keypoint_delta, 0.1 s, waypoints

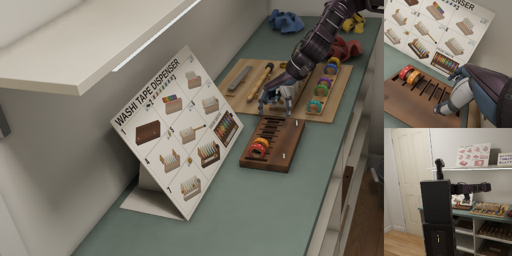R 135 696 1146, -13 95 -28, -92 -1 39, 44, tips 13 1 104, 13 77 106, 5 37 61, -8 33 54, -18 33 48. Base. Camera 785, -7 53 85, 99 14 0

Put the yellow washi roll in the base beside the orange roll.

R555499582499501502508502499t500500500i500500500m500500501r500500501l501500501 B500500500
